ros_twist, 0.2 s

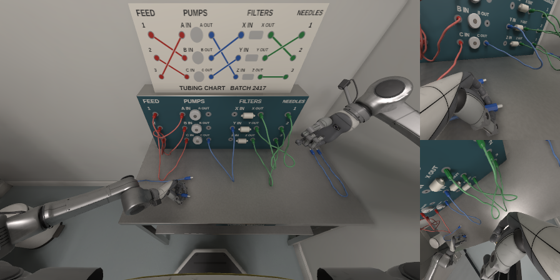R 461 -299 351, -32 93 -20, 22 -13 -97, 17, tips 16 27 122, 17 74 124, 7 47 80, -11 43 72. L 412 120 4, -11 -63 -77, -98 17 0, 6, tips 17 -34 122, 19 -65 124, 7 -47 80, -11 -44 71. Base. Head 0 46. Camera 134 -1 684, 69 0 -72, 0 -100 0

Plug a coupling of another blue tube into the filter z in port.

right_twist: {linear: {x: 0.000, y: 0.000, z: 0.000}, angular: {x: 0.00, y: 0.00, z: 0.00}}
right_gripper: {position: 0.017}
right_thumb: {thumb_x: 0.000, thumb_y: 0.000, thumb_z: 0.000}
right_index: {index_x: 0.000, index_y: 0.000, index_z: 0.000}
right_middle: {middle_x: 0.000, middle_y: 0.000, middle_z: 0.000}
right_ring: {ring_x: 0.000, ring_y: 0.000, ring_z: 0.000}
left_twist: {linear: {x: 0.000, y: 0.000, z: 0.000}, angular: {x: 0.00, y: 0.00, z: 0.00}}
left_gripper: {position: 0.002}
left_thumb: {thumb_x: 0.001, thumb_y: -0.006, thumb_z: 0.000}
left_index: {index_x: 0.002, index_y: 0.007, index_z: 0.000}
left_middle: {middle_x: 0.000, middle_y: 0.000, middle_z: 0.000}
left_ring: {ring_x: 0.000, ring_y: 0.000, ring_z: 0.000}
cmd_vel: {linear: {x: 0.000, y: 0.000}, angular: {z: 0.00}}
head: {pan: 0.00, tilt: 0.00}
